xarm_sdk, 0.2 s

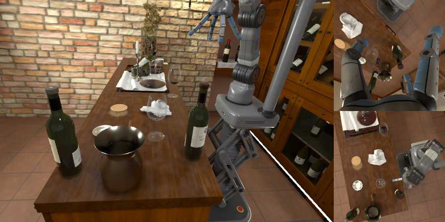R 290 193 1379, 2 1 -100, 4 100 1, 112, tips 0 -63 124, 93 0 112, 0 63 124, -93 0 112. Camera 537 888 1432, -11 -88 -46, -99 9 7
arm.set_servo_cartesian([290.1, 193.3, 1378.5, 179.2, 0.9, 177.6])
arm.set_gripper_position(756)
arm.move_thumb(0.0, -62.9, 123.7)
arm.move_index(92.8, 0.0, 111.5)
arm.move_middle(0.0, 62.6, 123.9)
arm.move_ring(-92.9, 0.0, 111.5)

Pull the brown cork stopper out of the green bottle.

arm.set_servo_cartesian([288.2, 197.3, 1379.4, 175.0, 2.8, 167.5])
arm.set_gripper_position(659)
arm.move_thumb(0.0, -56.0, 122.6)
arm.move_index(96.3, 0.0, 108.3)
arm.move_middle(0.0, 52.6, 122.9)
arm.move_ring(-96.3, 0.0, 108.3)
